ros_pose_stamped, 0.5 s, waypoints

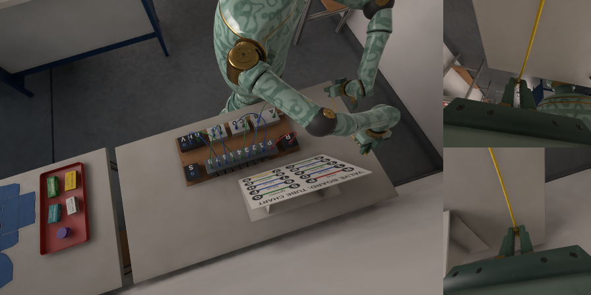R 626 -160 900, 28 -21 -94, 71 70 6, 12. L 380 66 902, -44 38 -81, -68 -73 2, 12. Base. Camera 282 -682 1801, -22 25 -94, 87 50 -7
right_pose: {position: {x: 0.6261, y: -0.1602, z: 0.9002}, orientation: {x: 0.386, y: 0.905, z: -0.041, w: 0.173}}
right_gripper: {position: 0.0116}
left_pose: {position: {x: 0.3801, y: 0.0655, z: 0.9020}, orientation: {x: -0.884, y: 0.352, z: 0.290, w: 0.102}}
left_gripper: {position: 0.0117}
base: {forward: 0.0000, left: 0.0000, turn_left: 0.000}

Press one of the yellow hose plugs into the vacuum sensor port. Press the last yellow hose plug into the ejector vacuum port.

right_pose: {position: {x: 0.6255, y: -0.1777, z: 1.1058}, orientation: {x: 0.549, y: 0.807, z: 0.152, w: 0.155}}
right_gripper: {position: 0.0000}
left_pose: {position: {x: 0.3850, y: 0.0385, z: 1.1061}, orientation: {x: -0.899, y: 0.413, z: 0.143, w: -0.020}}
left_gripper: {position: 0.0000}
base: {forward: 0.0001, left: 0.0001, turn_left: 0.000}
